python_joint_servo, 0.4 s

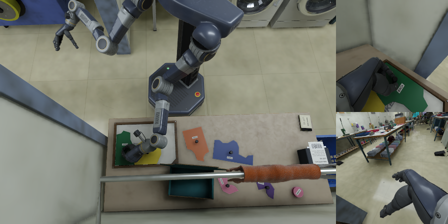R joints 6 62 85 89 -6 -99 -33, 499 -463 101, 44 55 -71, 78 -62 0, 96, tips 15 -12 123, 21 106 124, 4 106 125, -13 107 122, -28 104 102. L joints -14 47 62 66 13 -72 -20, 658 224 27, 19 -65 -74, -97 -24 -4, 8, tips 15 -28 124, 16 -57 126, 6 -44 64, -10 -43 57, -22 -41 52. Torso joints 472. Base. Camera 593 498 1133, -22 -22 -95, -71 70 0
right.servo_j([0.105, 1.081, 1.490, 1.557, -0.105, -1.723, -0.567])
right.gripper.move(0.096)
right.move_thumb(0.015, -0.012, 0.123)
right.move_index(0.021, 0.106, 0.124)
right.move_middle(0.004, 0.106, 0.125)
right.move_ring(-0.013, 0.107, 0.122)
right.move_little(-0.028, 0.104, 0.102)
left.servo_j([-0.251, 0.819, 1.090, 1.157, 0.223, -1.257, -0.350])
left.gripper.move(0.008)
left.move_thumb(0.015, -0.028, 0.124)
left.move_index(0.016, -0.057, 0.126)
left.move_middle(0.006, -0.044, 0.064)
left.move_ring(-0.010, -0.043, 0.057)
left.move_little(-0.022, -0.041, 0.052)
torso.move(0.472)
base.move(0.000, 0.000, 0.000)

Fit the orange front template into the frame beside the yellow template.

right.servo_j([0.105, 1.081, 1.490, 1.558, -0.105, -1.724, -0.568])
left.servo_j([-0.283, 0.823, 1.080, 1.314, 0.191, -1.352, -0.258])
left.gripper.move(0.031)
left.move_thumb(0.015, -0.014, 0.124)
left.move_index(0.015, -0.077, 0.125)
left.move_middle(0.006, -0.044, 0.069)
left.move_ring(-0.010, -0.041, 0.062)
left.move_little(-0.022, -0.041, 0.055)
